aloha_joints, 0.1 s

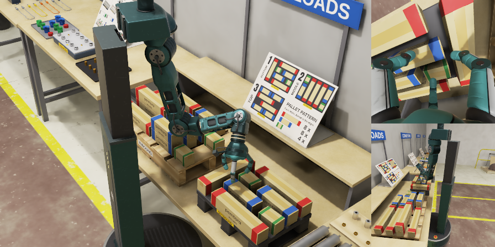R joints 32 7 106 -43 -109 -104, 317 -237 219, 0 -1 -100, 57 82 -1, 83, tips 0 -50 152, 43 25 152, -43 25 152. Torso joints 720. Base. Camera -377 -1626 1520, 27 78 -56, 94 -33 -1
[0.566, 0.118, 1.854, -0.755, -1.894, -1.810, 0.56, 0.000, -0.050, 0.152, 0.043, 0.025, 0.152, -0.043, 0.025, 0.152, 0.720, 0.000, 0.000, 0.000]

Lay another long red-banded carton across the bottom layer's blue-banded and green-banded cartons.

[0.425, 0.043, 1.962, -0.748, -1.900, -1.856, 0.56, 0.000, -0.050, 0.152, 0.043, 0.025, 0.152, -0.043, 0.025, 0.152, 0.720, 0.000, 0.000, 0.000]
